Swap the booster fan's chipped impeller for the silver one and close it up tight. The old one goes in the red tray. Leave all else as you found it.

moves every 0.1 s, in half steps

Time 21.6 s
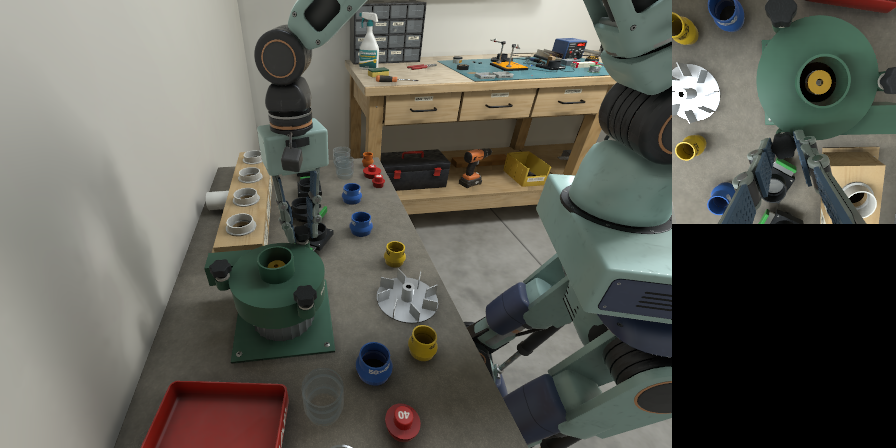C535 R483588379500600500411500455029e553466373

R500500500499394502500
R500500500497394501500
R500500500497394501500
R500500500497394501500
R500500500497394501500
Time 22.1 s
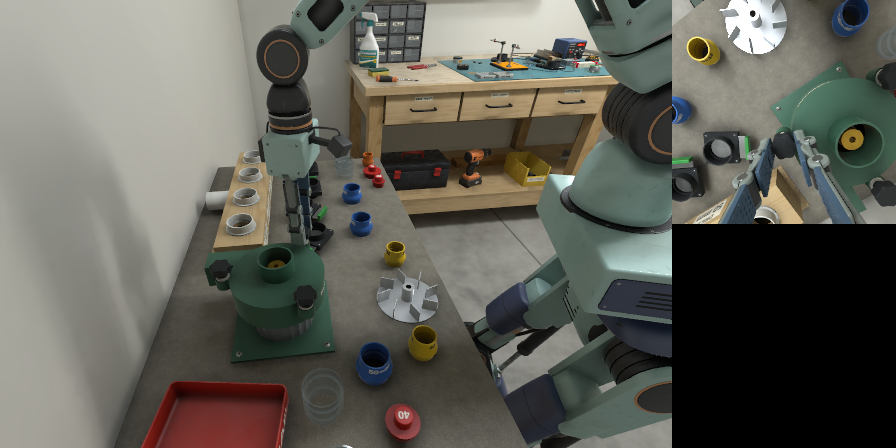C535 R483588379500600501491501400029e553466380

R500500500497394501500e504506542
R500500500497394501500
R500500500497392501500
R500500500497394501500
R500500500497394501500
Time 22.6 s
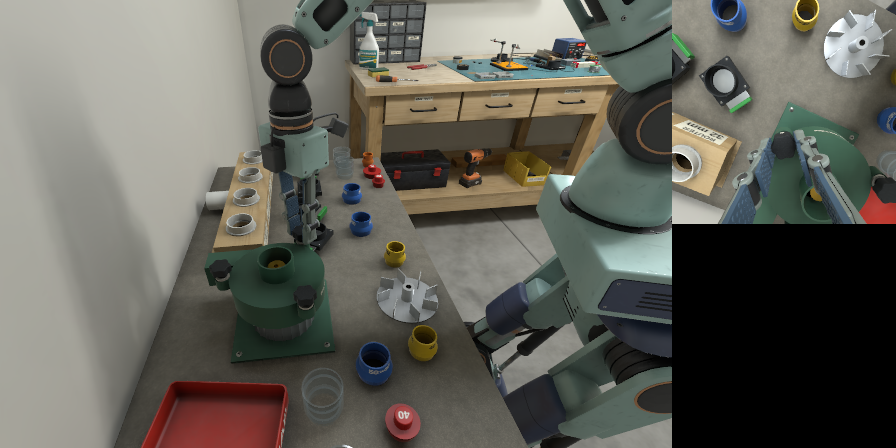C535 R483588379500600501580501440029e554468390

R500500500498394499500
R500500500498394499500
R500500500498394499500
R500500500498392499500
R500500500498394499500
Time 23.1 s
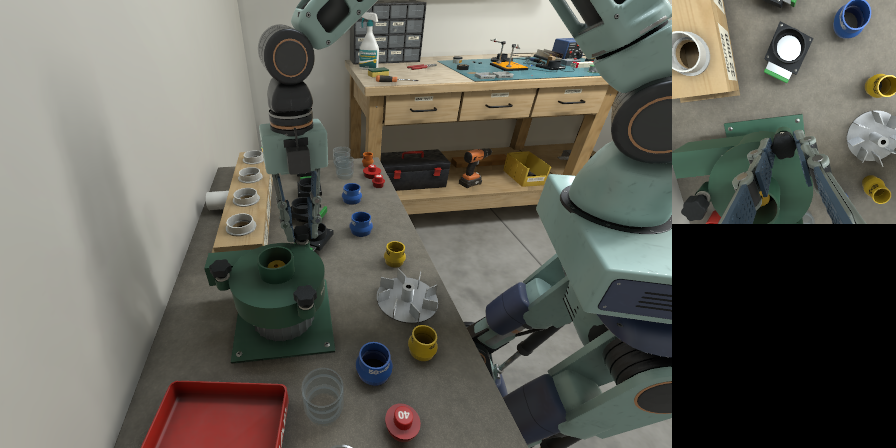C535 R483588379500600500593500536029e554471399

R500500500500392500500
R500500500499392502500
R500500500497394501500
R500500500497394501500
R500500500499400502500
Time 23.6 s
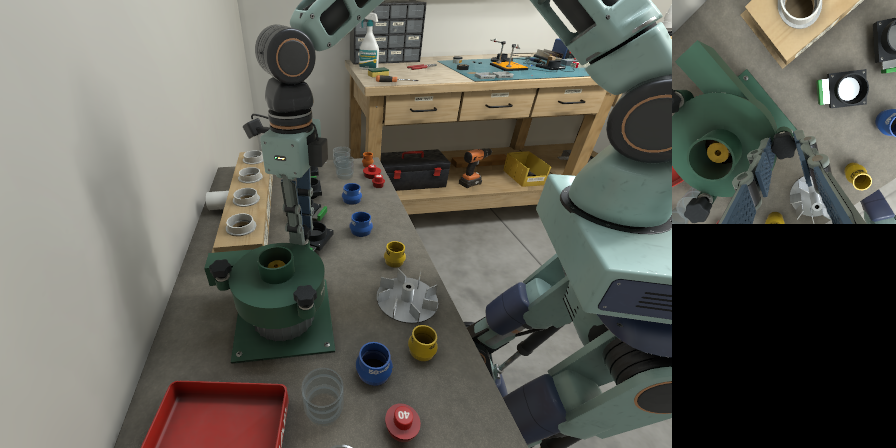C535 R483588379500600501519499598029e554476408

R500500500499438502500
R500500500497478501500
hold
hold
R500500500498500499511
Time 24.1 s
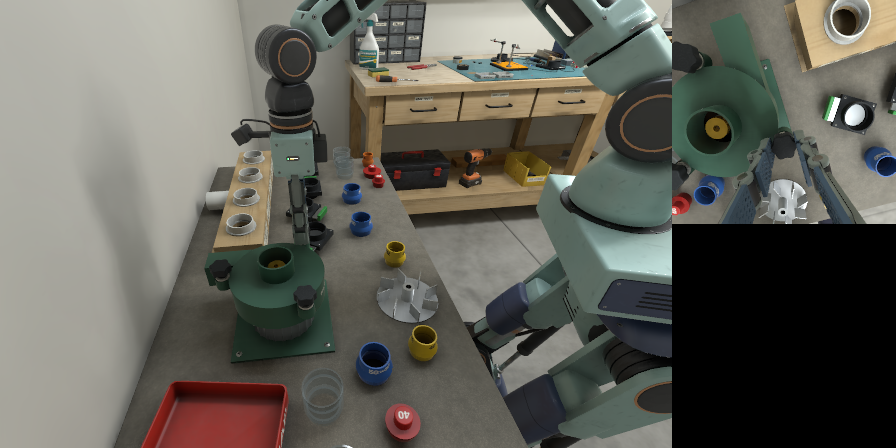C535 R483588379500600501491499600029e554478410

hold
hold
hold
R501500498500508500500
R500500500500546500500e502492492
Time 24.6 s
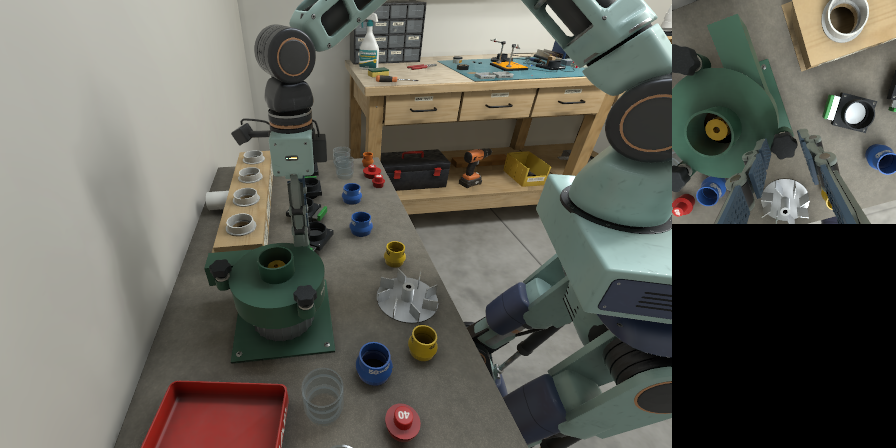C535 R483588379500600500498500600040e554478410

R500500500500586500500
R500500500500604500500
R501500498501606498500
R500500500501606498500
R500500500500606500500
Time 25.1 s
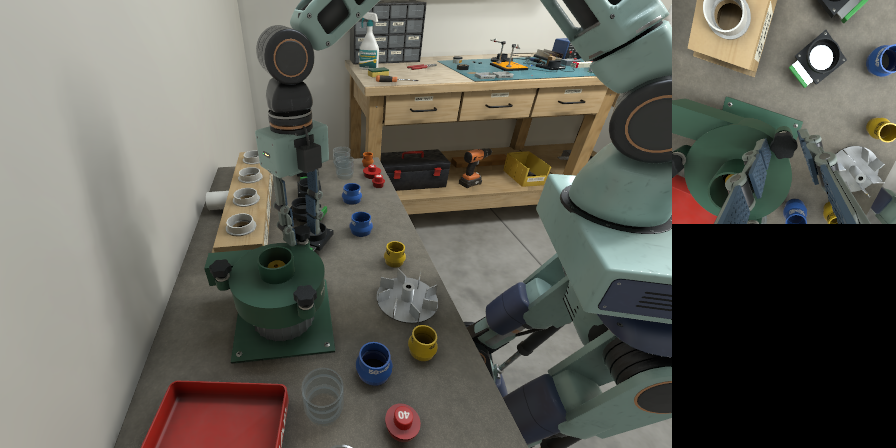C535 R483588379500600500582500557040e554473402

R500498500500606500500
R500498500501606498500
R498500499501606498500
R500500500501606498500
R502500501500606500500
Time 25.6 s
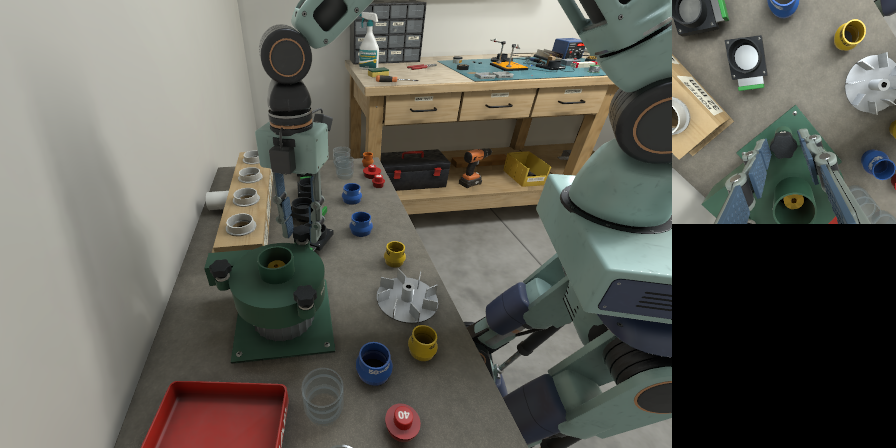C535 R483588379500600500592500461040e554469392

R500500500500606500500
R500500500501606498500
R498500499501608498500e497496474
R500500500501606498500
R502500501501606498500
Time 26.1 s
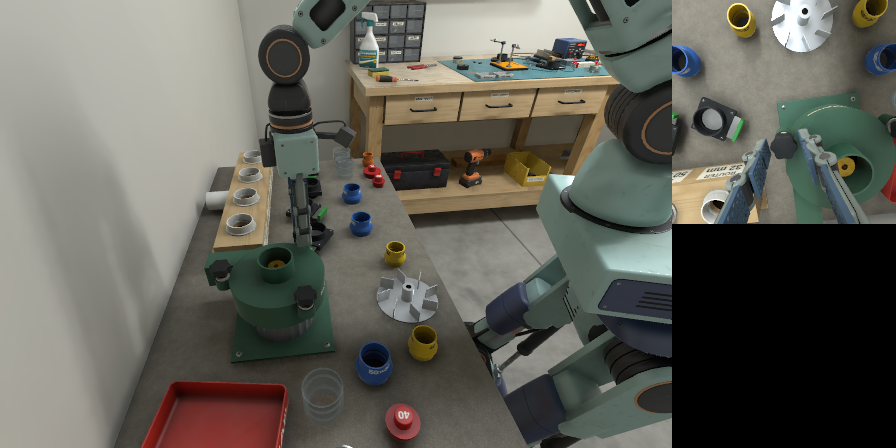C535 R483588379500600500516500401040e554467384

R500500500500606500500
R500500500500608500500
R500500500501606498500
R500500500501606498500
R500500500501606498500
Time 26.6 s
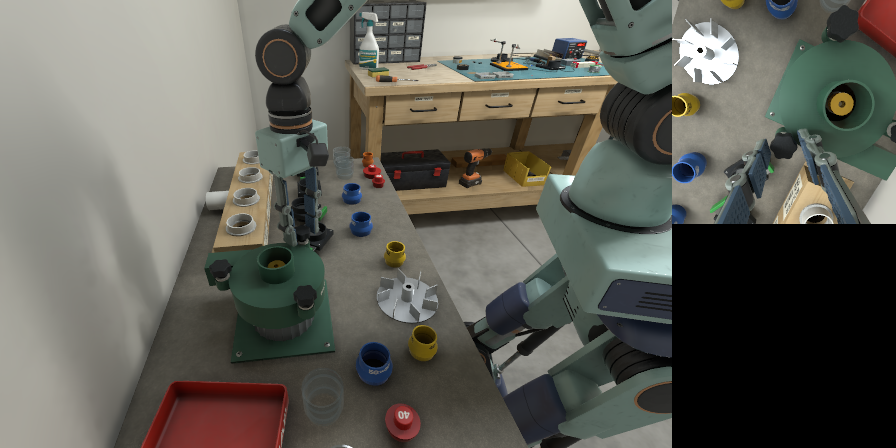C535 R483588379500600500424500435040e553466376

R500500500500608500500
R500500500500606500500
R500500500501606498500
R500500500501608498500
R500500500501606498500
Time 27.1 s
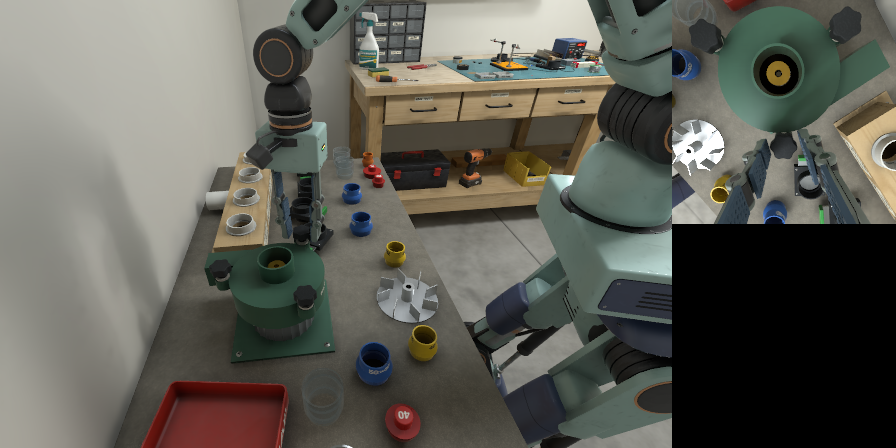C535 R483588379500600500405500530040e553466368

R502500501501606498500
R500500500502606501500
R500500500502606501500
R500500500501606498500e496506476
R500500500501606498500
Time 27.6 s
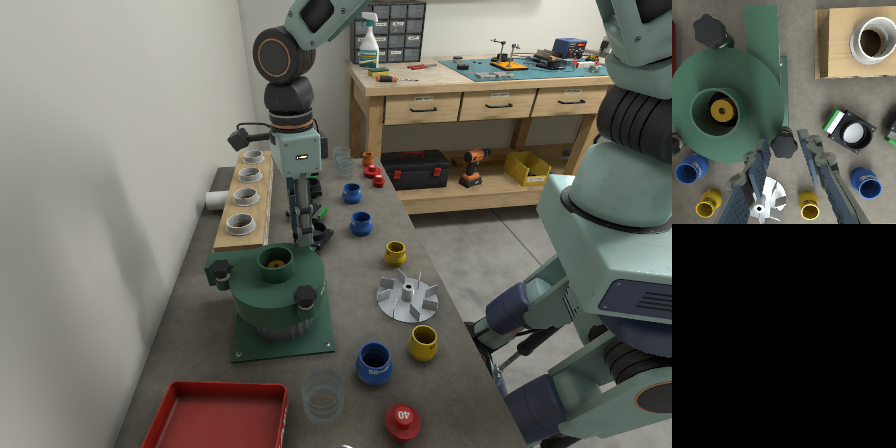C535 R483588379500600500475500597040e552467360

R499500502500598500500
R501500498500562500500
hold
hold
R499500502
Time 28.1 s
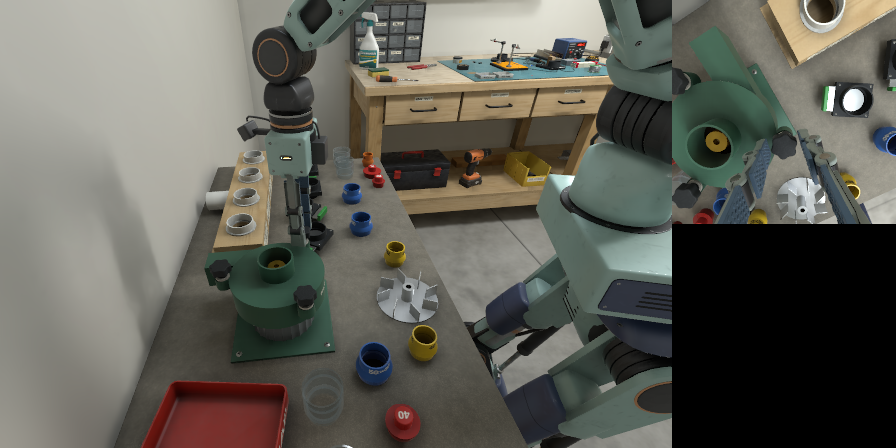C535 R483587379500600500512500599040e552468356

hold
hold
R500500500500500500460
hold
hold
hold
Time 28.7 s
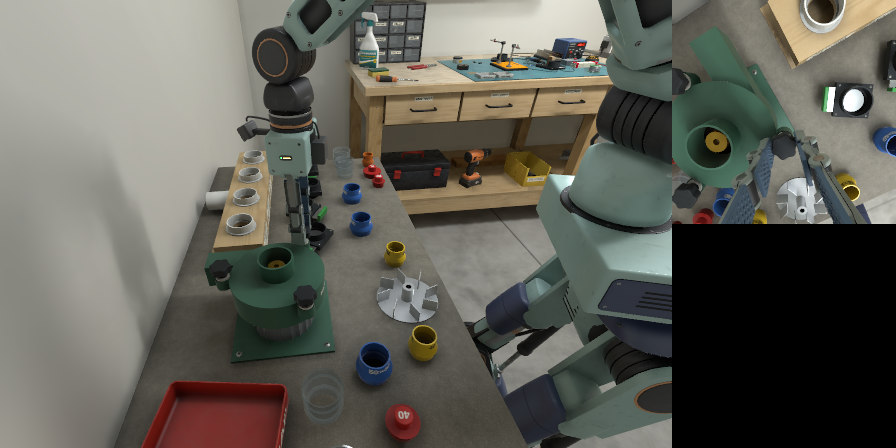C535 R483588379500600500512500599030e551468356

hold
hold
R500500500500476500500
R500500500500434500500
R500500500500402500500
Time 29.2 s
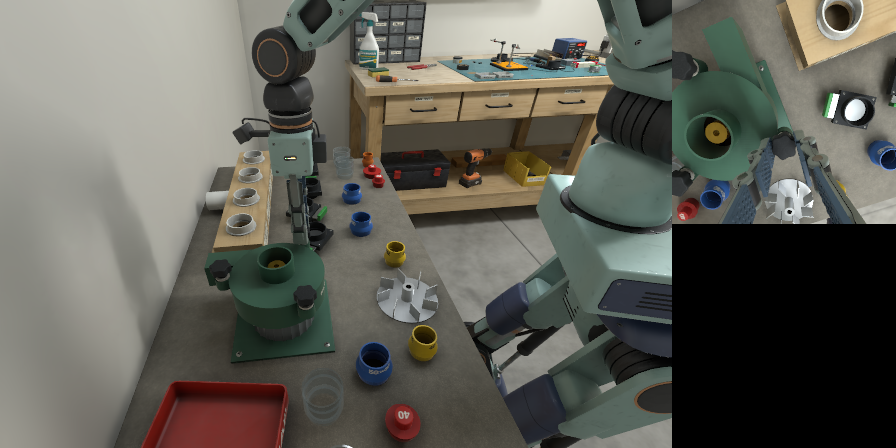C535 R483588379500600500489500599028e552468358

R500500500500394500500
R500500500499392502500
R500500500499392502500
R500500500499394502500
R500500500499394502500
